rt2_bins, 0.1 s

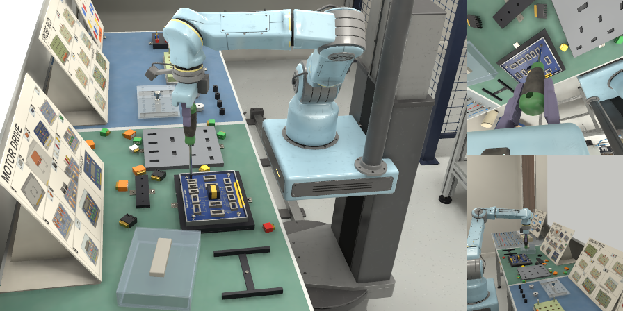R 443 268 198, -3 2 -100, -32 -95 -1, 31. Base. Camera 562 1447 852, -16 -83 -54, -99 16 4

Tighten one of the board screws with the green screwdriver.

0 128 128 128 128 127 150 254 128 128 128
